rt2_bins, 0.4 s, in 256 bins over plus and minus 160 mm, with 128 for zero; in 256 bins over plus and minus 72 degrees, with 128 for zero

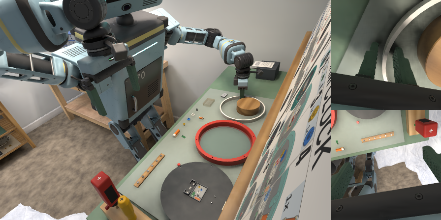R 344 -335 416, 0 0 -100, 0 -100 0, 110. L 437 354 25, 1 -1 -100, 32 -95 1, 24. Base. Camera 722 -583 651, -56 60 -57, 80 58 -18

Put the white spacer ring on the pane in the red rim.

0 128 128 128 128 128 128 0 128 128 128 128 128 128 251 128 128 128
